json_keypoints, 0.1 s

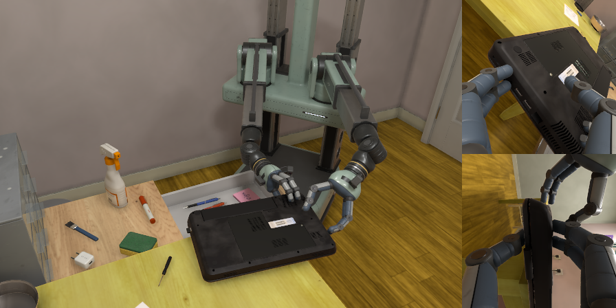R 777 276 255, 57 81 -10, 6 8 100, 24, tips 0 -20 145, 12 21 146, -12 21 145. L 838 373 288, 84 -30 -46, -5 -87 48, 69, tips 0 42 145, 12 -41 146, -12 -45 147. Camera 1652 529 1000, -74 -38 -55, -46 89 1
{"right": {"points": [708.1, 178.8, 267.0, 775.5, 274.7, 233.1, 778.1, 278.2, 277.3], "thumb": [0.0, -20.1, 144.6], "index": [11.5, 21.5, 146.3], "middle": [-11.5, 21.3, 145.3]}, "left": {"points": [737.7, 408.6, 342.8, 836.0, 333.9, 309.4, 840.3, 411.4, 266.5], "thumb": [0.0, 42.3, 145.3], "index": [11.5, -41.3, 146.4], "middle": [-11.5, -45.5, 146.8]}}

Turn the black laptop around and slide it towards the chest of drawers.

{"right": {"points": [708.5, 198.9, 266.7, 778.8, 293.4, 239.8, 780.6, 295.9, 269.3], "thumb": [0.0, 15.8, 122.8], "index": [11.5, -10.9, 130.0], "middle": [-11.5, -6.8, 135.1]}, "left": {"points": [752.9, 407.1, 338.8, 855.0, 337.2, 308.1, 857.3, 411.8, 265.9], "thumb": [0.0, 42.8, 144.9], "index": [11.5, -41.5, 146.9], "middle": [-11.5, -40.4, 145.9]}}
